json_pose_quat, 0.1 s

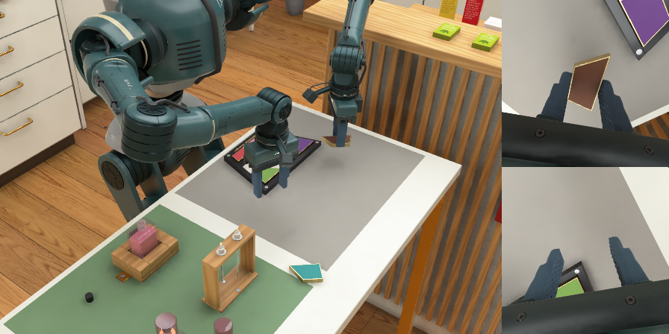R 377 -105 71, 0 -1 -100, -41 -91 0, 55. L 413 142 76, 1 0 -100, -63 78 0, 33. Base. Camera 917 -964 911, -45 65 -61, 82 57 0
{"right": {"position": [0.377, -0.105, 0.071], "rotation": [0.002, 0.978, -0.209, 0.003], "gripper": 0.055}, "left": {"position": [0.413, 0.142, 0.076], "rotation": [0.006, -0.332, 0.943, 0.000], "gripper": 0.033}, "base": [0.000, 0.000, 0.000]}

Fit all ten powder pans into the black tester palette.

{"right": {"position": [0.409, -0.128, 0.071], "rotation": [0.003, 0.919, -0.395, 0.003]}, "left": {"position": [0.388, 0.120, 0.077], "rotation": [0.005, -0.150, 0.989, -0.001], "gripper": 0.024}}
